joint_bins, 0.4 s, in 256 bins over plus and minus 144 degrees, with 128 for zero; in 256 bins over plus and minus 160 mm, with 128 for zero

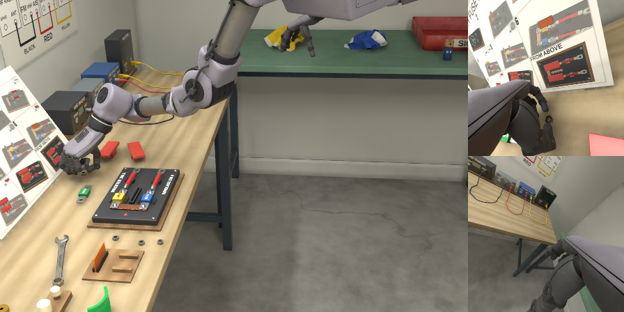R joints -26 60 114 34 -44 31, 407 -474 166, 0 0 -100, 100 0 0, 96, tips 15 -12 123, 26 105 124, 5 106 125, -16 106 122, -40 102 103. L joints 24 -2 47 -41 -62 85, 556 340 4, 0 0 -100, -39 -92 0, 11, tips 16 -28 109, 22 -64 110, 5 -43 75, -11 -40 66, -27 -38 60. Torso joints 622. Base. Camera -572 1074 704, 57 -69 -46, -78 -62 -3

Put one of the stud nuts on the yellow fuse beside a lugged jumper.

128 128 128 128 128 128 255 128 128 128 128 128 128 128 128 128 128 128 128 128 128 128 128 128 127 128 128 128 29 128 128 128 128 128 128 128 128 128 128 128 128 128 128 128 128 128 128 128
